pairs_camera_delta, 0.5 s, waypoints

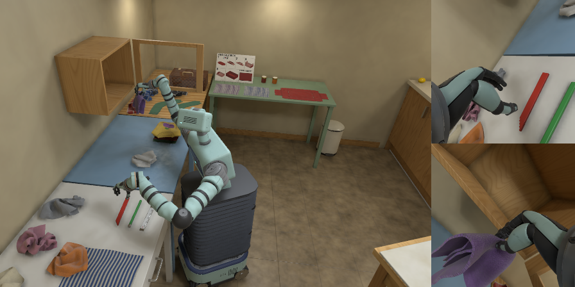R -526 -334 2062, -52 63 57, -84 -49 -22, 2, tips 6 28 104, 18 40 105, 4 45 107. L -476 266 1566, -17 80 58, 88 39 -27, 42, tips 13 -12 105, 18 -67 105, 4 -67 105. Base. Camera 1227, 5 -84 -54

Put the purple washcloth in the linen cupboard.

R: position x=+7 y=-82 z=+26 rotation rx=+1.5 ry=+4.1 rz=+2.6 grip=-1 thumb thumb_x=+9 thumb_y=+21 thumb_z=-7 index index_x=-2 index_y=-11 index_z=-5 middle middle_x=+0 middle_y=-11 middle_z=-6 | L: position x=+0 y=+0 z=+0 grip=+1 thumb thumb_x=+0 thumb_y=+0 thumb_z=+0 index index_x=+0 index_y=+0 index_z=+0 middle middle_x=+0 middle_y=-1 middle_z=+0 | base forward=+0 left=+0 turn_left=+0.0
